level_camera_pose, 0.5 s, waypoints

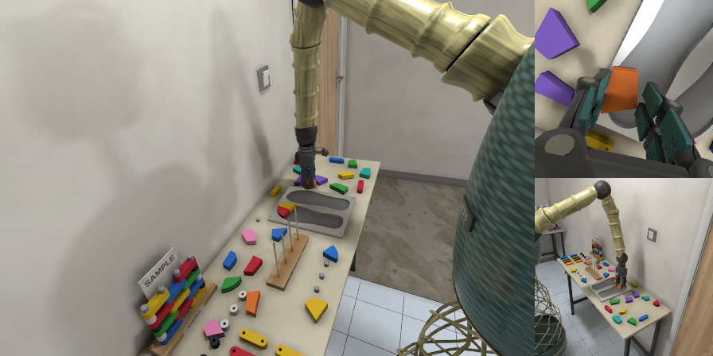R 99 641 968, 1 100 2, -26 2 -97, 43. Base. Camera 730, -7 53 84, 99 12 0
R525660492501600502474502403043 B500500500

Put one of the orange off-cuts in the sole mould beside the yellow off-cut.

R516661474500600501541501409041
